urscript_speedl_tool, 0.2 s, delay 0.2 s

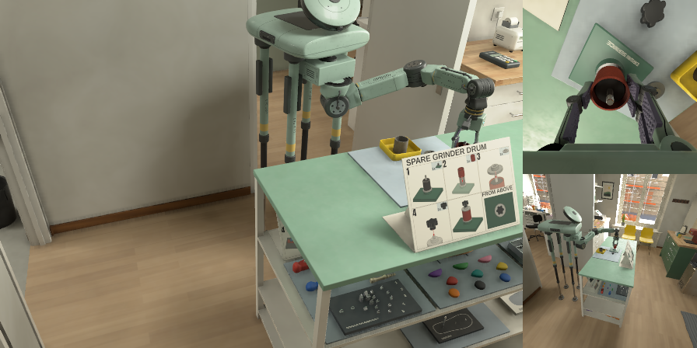R 779 895 1528, 0 100 0, -79 0 61, 53. Base. Camera 1891, 0 55 83, 100 0 0

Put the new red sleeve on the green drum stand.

speedl(in_tool([0.000, 0.000, 0.000, 0.00, 0.00, 0.00]), a=5)
rq_move(164)
set_base([0.000, 0.000, 0.00])
